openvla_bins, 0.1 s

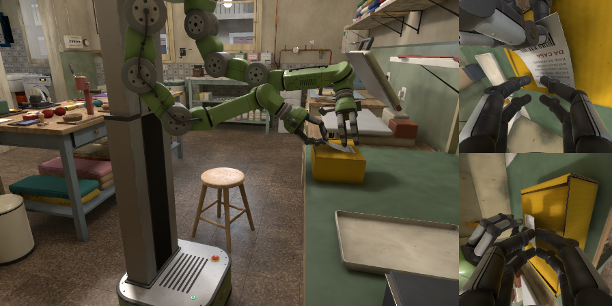R 321 -49 995, 82 58 -1, -53 76 38, 0, tips 18 -6 146, 18 5 146, -18 6 146, -18 -5 146. L 401 -40 965, -1 96 -29, 47 26 85, 13, tips 19 14 147, 18 -15 146, -18 -14 147, -18 15 146. Base. Camera 1218, 0 -94 -33

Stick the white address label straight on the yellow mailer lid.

128 128 128 128 128 128 0 128 128 128 128 128 128 128 128 128 128 128 128 128 131 129 128 128 128 25 128 128 128 128 128 128 128 128 128 128 128 128 128 128 128
